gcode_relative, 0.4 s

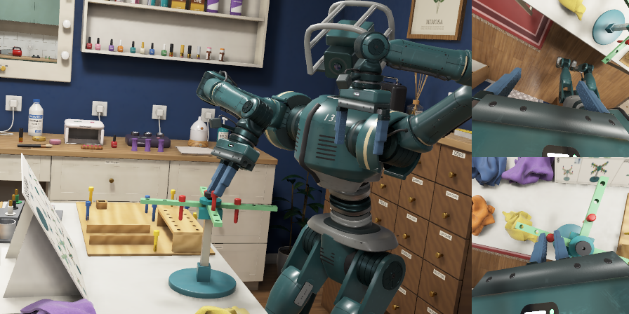R 501 115 265, 50 7 -87, 11 -99 -1, 15. L 297 349 418, 0 0 -100, 0 -100 0, 110. Base. Camera 1264 1336 603, -54 -82 -17, -84 54 10

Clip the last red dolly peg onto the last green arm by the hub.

T1 G91 G1 X0.0 Y0.0 Z-9.7 A0.0 B0.0 C0.0 S0.1
